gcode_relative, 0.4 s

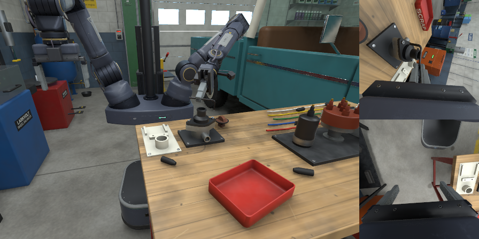R 446 -242 1037, 0 0 -100, -16 99 0, 110. L 439 190 977, 77 -43 -47, 42 -21 88, 4. Base. Camera 1081 47 1187, -91 10 -41, 11 99 0

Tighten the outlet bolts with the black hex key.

T2 G91 G1 X1.3 Y-0.5 Z-7.2 A-0.1 B0.0 C0.5 S0.0
